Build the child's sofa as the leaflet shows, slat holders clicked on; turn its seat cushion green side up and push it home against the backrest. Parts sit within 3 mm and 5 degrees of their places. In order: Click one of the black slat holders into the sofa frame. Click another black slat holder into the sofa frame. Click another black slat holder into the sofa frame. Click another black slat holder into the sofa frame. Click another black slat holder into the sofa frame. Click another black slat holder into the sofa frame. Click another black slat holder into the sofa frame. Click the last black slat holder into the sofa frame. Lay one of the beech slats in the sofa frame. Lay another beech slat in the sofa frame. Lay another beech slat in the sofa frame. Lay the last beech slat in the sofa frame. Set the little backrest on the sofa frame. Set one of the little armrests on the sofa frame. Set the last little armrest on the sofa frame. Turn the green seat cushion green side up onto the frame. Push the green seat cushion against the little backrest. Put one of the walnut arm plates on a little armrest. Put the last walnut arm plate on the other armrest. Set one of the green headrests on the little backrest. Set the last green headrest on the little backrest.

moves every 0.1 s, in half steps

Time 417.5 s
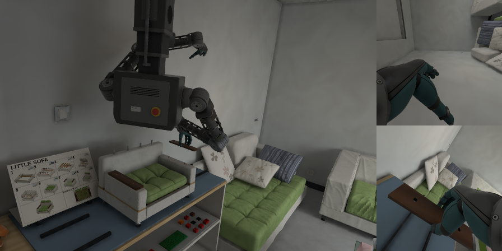C514 R505646685500600501560500580044t515519624i521578625m504578625r487578622e557610602 L515488696464555575423527443096t515512623i521394624m504394625r487393622e427491647

R496488498
Rt501526494i499485498m500493499
hold
Rt501525494
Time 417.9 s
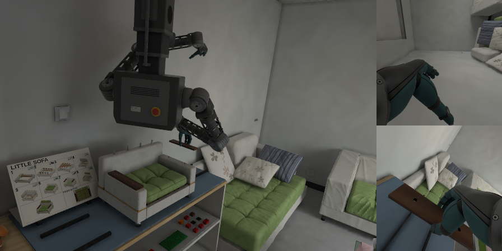C514 R505646685500600500560500580045t515519624i521578626m504578625r487578622e557610602 L515488696464555575423527443096t515512623i521394624m504394625r487393622e427491647

Rt501524494i500485497 B499501499
Rt501523494i500486497 B492504491
Ri500486498 B480511477
Ri500486498 B465518461
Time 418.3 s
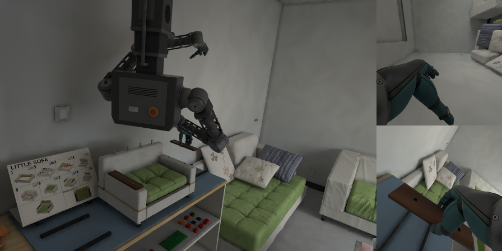C514 R506645679500600500563500577045t515519624i521578625m504578625r487578622e555610597 L517487689467555577420527446096t515512623i521394624m504394625r487393622e427491645

Rt501525494i500485498 B453523449
B446524443
B445522443
B450517448
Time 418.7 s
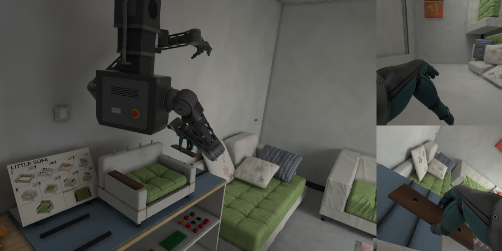C514 R508646651500600500575500567045t515519624i521578626m504578625r487578622e544610564 L520488659479555581413527459096t515512623i521394624m504394625r487393622e424491630

B461512459
B476507474
hold
hold
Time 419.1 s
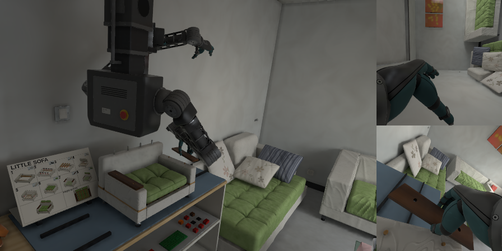C514 R508646639500600500579500562045t515519624i521578626m504578625r487578622e537610546 L521488647484555582410527464096t515512623i521394624m504394625r487393622e423491622

hold
hold
R498500498
hold
hold
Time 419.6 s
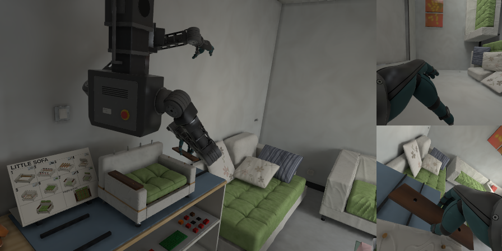C514 R509646639500600500579500562045t515519624i521578626m504578625r487578622e538610547 L521488647484555582411527464096t515512623i521394624m504394625r487393622e423491622

hold
R488500493500492500500
R475500484500482500500
R460502475500474500500
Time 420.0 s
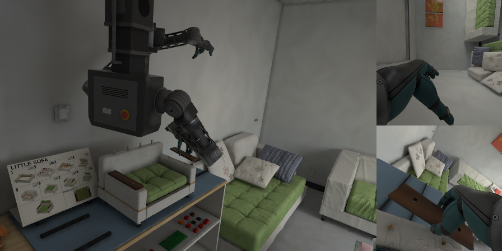C514 R505646637500600500574500568045t515519624i521578626m504578625r487578622e538610546 L521488647484555582411527464096t515512623i521394624m504394625r487393622e423491622

R456502475500470500500
R463508480500476500500
R475514486500484500500
R489512491500492500500
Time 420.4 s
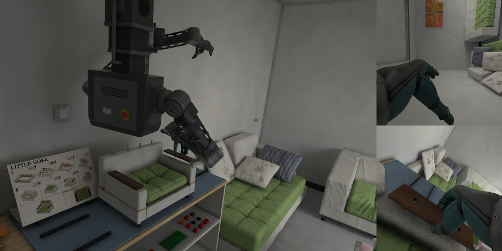C514 R499648634500600500563500578045t515519624i521578626m504578625r487578622e539610542 L521488647484555582411527464096t515512623i521394624m504394625r487393622e423491622

hold
R502500500
hold
hold
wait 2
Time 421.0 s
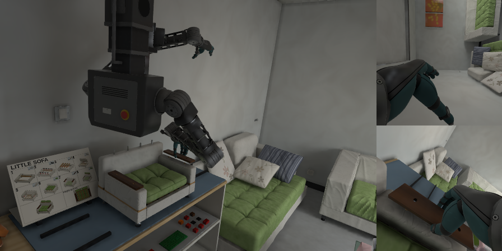C514 R499648633500600500562500578045t515519624i521578626m504578625r487578622e539610542 L521488647484555582411527464096t515512623i521394624m504394625r487393622e423491622

hold
R500500502
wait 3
R492506495500498500500
R485514491500496500500
R485520491
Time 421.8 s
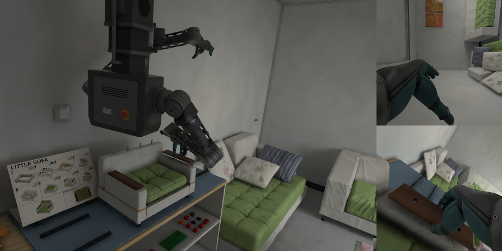C514 R497649633500600500561500579045t515519624i521578626m504578625r487578622e539611541 L521488647484555582411527464096t515512623i521394624m504394625r487393622e423491622

R492520495
R500522500
R500526500
R500522500
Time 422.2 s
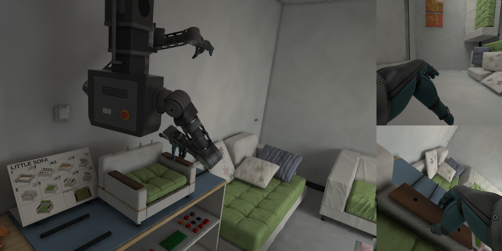C514 R496654632500600500561500579045t515519624i521578626m504578625r487578622e538612540 L521488647484555582411527464096t515512623i521394624m504394625r487393622e423491622

R500516500
hold
hold
R500506498
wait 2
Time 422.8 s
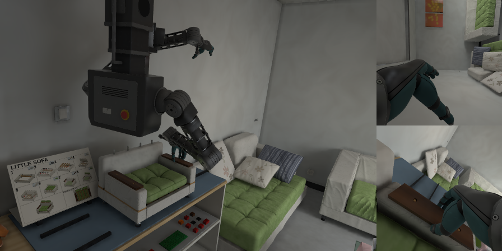C514 R496655633500600501561499579045t515518624i521578626m504578625r487578622e537612540 L521488647484555582411527464096t515512623i521394624m504394625r487393622e423491622

R500504498t501513498i500493499m501497500r500499500e506496504
R500500498t500499500i500499500m500499500r500499500
Rt500498500i500502500m500502500r500502500
Rt500496500i500504500m500504500r500505500
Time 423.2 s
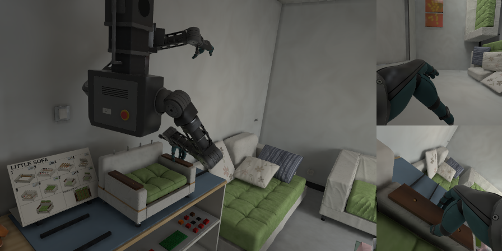C514 R496655632500600500561500579049t516516625i521579626m504579625r487579622e538612540 L521488647484555582411527464096t515512623i521394624m504394625r487393622e423491622

Rt500492500i500508500m500508500r500508500
Rm500506500r500505500
Rt499496500i500502500m500502500
hold
hold
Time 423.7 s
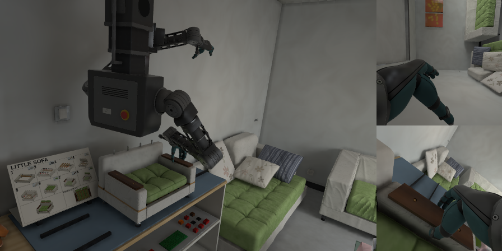C514 R496655632500600500561500579061t515509625i521585626m504585625r487585622e538612540 L521488647484555582411527464096t515512623i521394624m504394625r487393622e423491622

R500496500r501500500 L500496500
R500486500e500486500 L500486500e500486500
R500472500e500470500 L500472500e500470502
R500458502e500456500 L500458500e500456502
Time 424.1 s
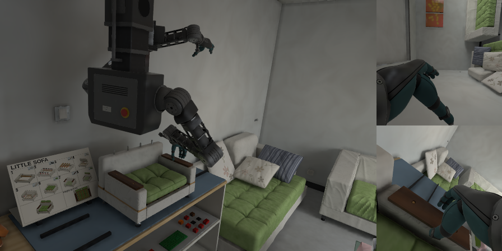C514 R496652632500600500561500579060t515509625i521584626m504584625r488585622e538609540 L521485647484555582411527464096t515512623i521394624m504394625r487393622e423488622

R500448500e500454502 L500450500e500454498
R500444500e500454502 L500444500e502452494
R500448500e500456500 L500450500e502454496
R500456500e500456500 L500456500e500456500
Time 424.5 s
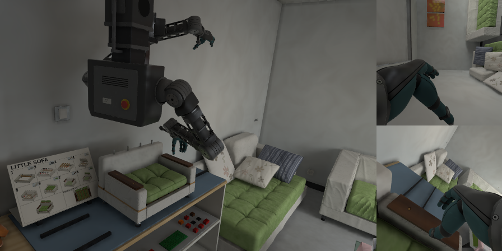C514 R496641632500600500561500579060t515509625i521584626m504584625r488585622e538600541 L521473647484555582411527464096t515512623i521394624m504394625r487393622e424479622

R500458500e500456500 L500458500e500458502
R500458500e500456500 L500458500e500456502
R500456500e500456500 L500456500e500456500
R500456500e500456500 L500456500e500456500
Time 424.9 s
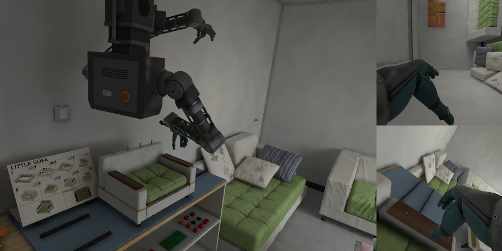C514 R496632632500600500561500579060t515509625i521584626m504584625r488585622e538591541 L521464647484555582411527464096t515512623i521394624m504394625r487393622e424470622

R500456500e500456500 L500456500e500456500
R500456500e500456500 L500458500e500456500
R500464500e498458500 L500464500e500458502
R500476500e498464498 L500474500e498464506
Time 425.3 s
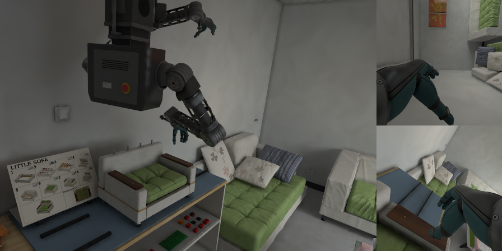C514 R496624632500600500561500579060t515509625i521584626m504584625r488585622e538582541 L521456647484555582411527464096t515512623i521394624m504394625r487393622e424462622

hold
hold
hold
hold
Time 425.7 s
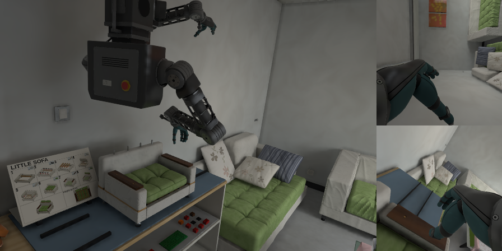C514 R496624632500600500561500579060t515509625i521584626m504584625r488585622e538580540 L521456647484555582411527464096t515512623i521394624m504394625r487393622e423459622

hold
R502498500498496500500t500497500i500503500m500503500r500503500
R506496500494490502500t500491500i500509500m500509500r500509500
R512492501490480503500
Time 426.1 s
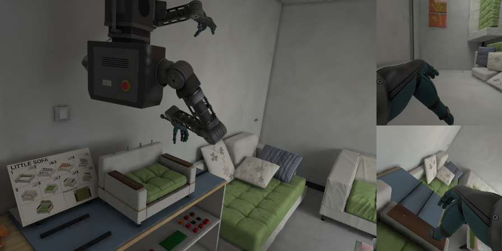C514 R497623632500600498557502582070t515504625i521590626m504589625r488590622e539579540 L521456647484555582411527464096t515512623i521394624m504394625r487393622e423459622

R516490501486474505500
R518488501482468505500
R518488503480466505500
R520488501478464507500
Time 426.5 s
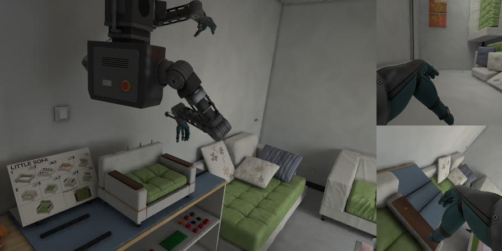C514 R500621632499599484537515592078t515500625i521593626m504593625r488594622e544575542 L521456647484555582411527464096t515512623i521394624m504394625r487393622e423459622

R520490501480464507500
R518488501480466507500
R516490501482468505500
R514492501486476505500
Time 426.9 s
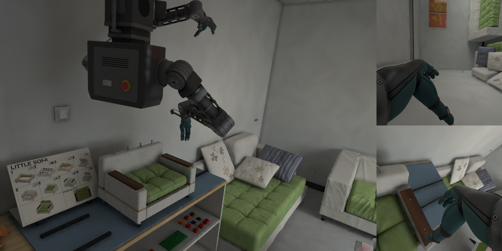C514 R504619632500596471515529595078t515500625i521593626m504593625r488594622e548570545 L521456647484555582411527464096t515512623i521394624m504394625r487393622e423459622

R510494501490484503500
hold
hold
R500502500500500500500
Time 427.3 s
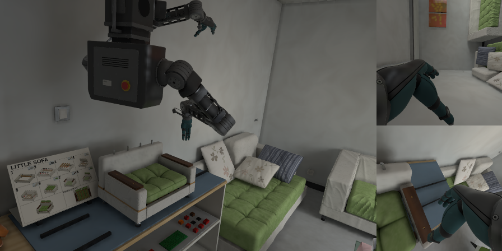C514 R505618632501595468510532594078t515500625i521593626m504593625r488594622e549568546 L521456647484555582411527464096t515512623i521394624m504394625r487393622e423459622

hold
R500500500
B499500503
B496501511
B491502522
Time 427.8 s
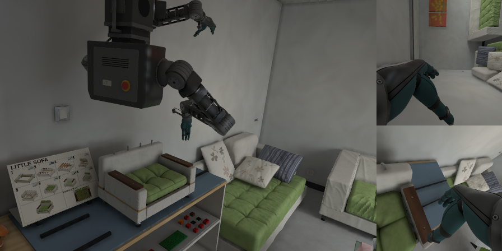C514 R504618632501595468509532594078t515500625i521593626m504593625r488594622e549568547 L520456648483555582411527463096t515512623i521394624m504394625r487393622e422459622

B485503535
B480505547
B475507558
B472509566
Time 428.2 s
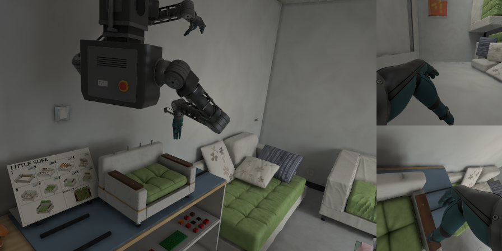C514 R488618634505595468497532595078t515500625i521593626m504593625r488594622e543569555 L502456652473555579416527453096t515512623i521394624m504394625r487393622e408459614

B469512573
B467514579
B466516583
B466519584
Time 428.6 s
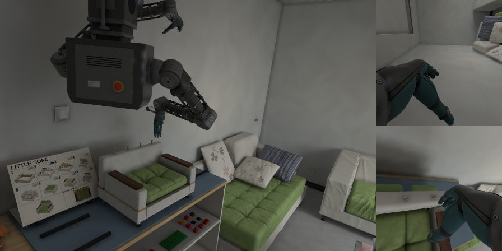C514 R461618634511595470480532593078t515500625i521593626m504593625r488594622e527569568 L472456654459555573426527438096t515512623i521394624m504394625r487393622e383459597

B468521584
B470522581
B473522577
B476521570
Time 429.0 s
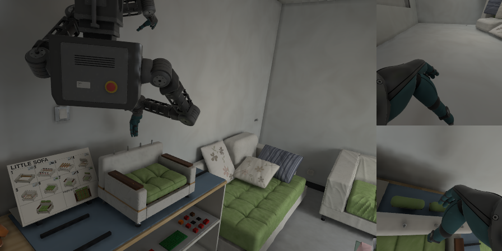C514 R421618628518595473457532584078t515500625i521593626m504593625r488594622e505569580 L427456650442555560444527421096t515512623i521394624m504394625r487393622e358459576

B480520563
B485518553
B489514543
B492510530
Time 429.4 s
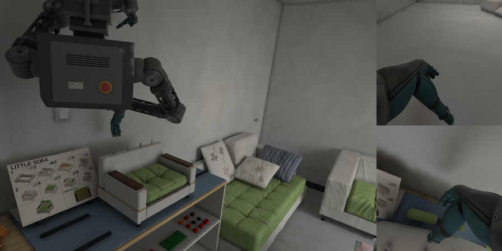C514 R397618621522595477444532576078t515500625i521593626m504593625r488594622e488569587 L399456643433555550457527414096t515512623i521394624m504394625r487393622e343459559

B496506518
hold
hold
hold
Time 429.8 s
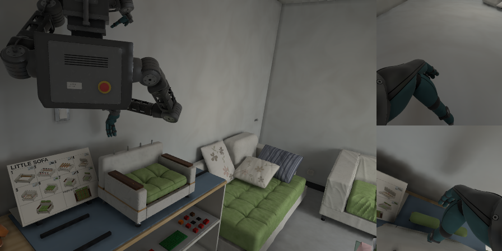C514 R393618619523595477442532575078t515500625i521593626m504593625r488594622e484568588 L394456642432555548460527412096t515512623i521394624m504394625r487393622e340459556

hold
hold
R504516502498498500500
R506534504498496498500
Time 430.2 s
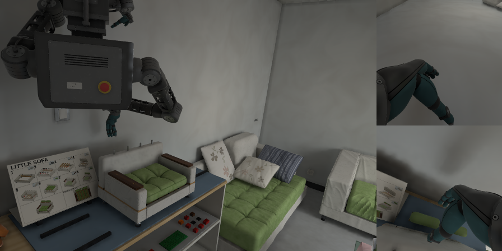C514 R393619619523595477441532574078t515500625i521593626m504593625r488594622e484569588 L394456642432555548460527412096t515512623i521394624m504394625r487393622e340459556

R512562507496492498500
R513582509494488498500
R519602511492486495500
R519608511492486495500
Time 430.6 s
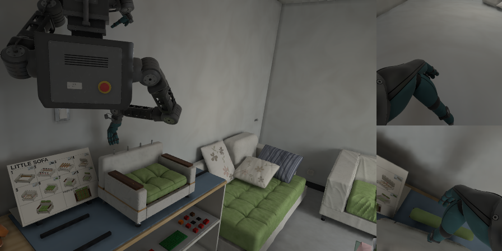C514 R396635621527593475437537568078t515500625i521593626m504593625r488594622e483571586 L394456642432555548460527412096t515512623i521394624m504394625r487393622e340459556

R519610513492486497500
R519608513492486497500
R517602511492486497500
R513590509494488498500
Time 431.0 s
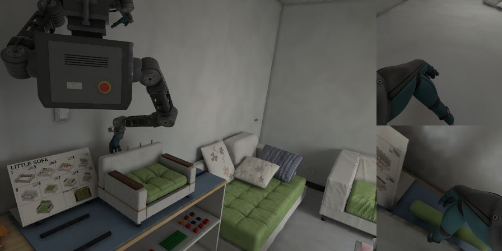C514 R400656624532590472432543559078t515500625i521593626m504593625r488594622e478575584 L394456642432555548460527412096t515512623i521394624m504394625r487393622e340459556

R510568505
R506544502500496500500
R504520502
R502506502
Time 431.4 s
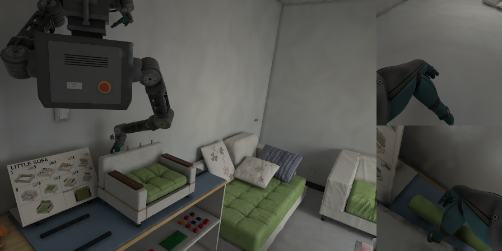C514 R401666625534590472430544556078t515500625i521593626m504593625r488594622e474577583 L394456642432555548460527412096t515512623i521394624m504394625r487393622e340459556

hold
hold
hold
R498510504
R498524506500502498500
